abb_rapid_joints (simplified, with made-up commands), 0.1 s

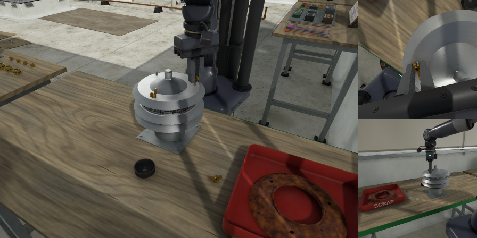R joints -29 10 88 0 82 -36, 380 177 201, 0 0 -100, 91 -42 0, 12. Torso joints 424. Base. Camera 891 509 507, -64 -49 -60, -61 79 0
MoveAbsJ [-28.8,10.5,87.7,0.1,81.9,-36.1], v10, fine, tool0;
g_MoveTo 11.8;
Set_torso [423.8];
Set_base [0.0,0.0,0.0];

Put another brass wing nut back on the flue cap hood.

MoveAbsJ [-28.9,10.7,88.7,0.1,80.5,-36.0], v60, fine, tool0;
g_MoveTo 0.2;
Set_base [0.0,-0.2,0.0];
